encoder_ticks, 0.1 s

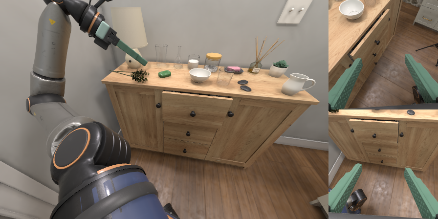R joints 89 45 -36 121 -77 85 31, 366 -75 467, 36 70 -61, 81 -56 -17, 80. L joints 113 112 -52 109 -64 102 -1, 261 477 454, 70 -22 -68, -21 -97 9, 80. Torso joints 152. Camera 87 70 593, 43 63 -65, 83 -56 0
3060,2562,1639,3426,1174,3018,2406,80,3335,3324,1454,3284,1323,3211,2039,80,152

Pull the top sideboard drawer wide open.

3060,2562,1639,3426,1174,3018,2406,80,3335,3324,1454,3284,1323,3211,2039,77,152
